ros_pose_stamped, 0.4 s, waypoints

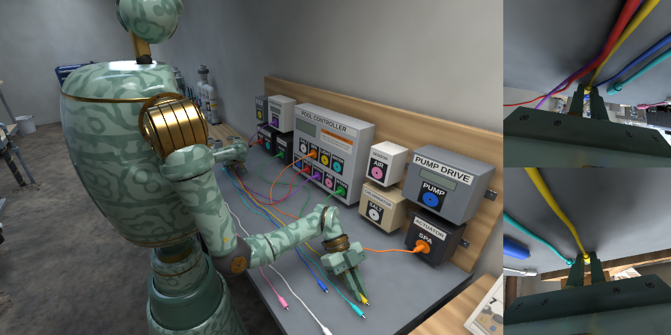R 390 -452 16, 1 -71 -70, 100 1 0, 12. L 382 399 18, 1 72 -69, -100 4 3, 12. Base. Camera -37 -734 655, 38 79 -48, 89 -46 -6
right_pose: {position: {x: 0.3902, y: -0.4518, z: 0.0156}, orientation: {x: 0.649, y: 0.657, z: -0.271, w: 0.273}}
right_gripper: {position: 0.0121}
left_pose: {position: {x: 0.3816, y: 0.3990, z: 0.0175}, orientation: {x: -0.633, y: 0.668, z: 0.281, w: 0.273}}
left_gripper: {position: 0.0123}
base: {forward: 0.0000, left: 0.0000, turn_left: 0.000}

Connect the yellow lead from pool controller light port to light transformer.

right_pose: {position: {x: 0.3978, y: -0.4012, z: 0.0743}, orientation: {x: 0.564, y: 0.734, z: -0.234, w: 0.299}}
right_gripper: {position: 0.0001}
left_pose: {position: {x: 0.3892, y: 0.3946, z: 0.0750}, orientation: {x: -0.540, y: 0.749, z: 0.235, w: 0.303}}
left_gripper: {position: 0.0004}
base: {forward: 0.0001, left: 0.0000, turn_left: -0.001}
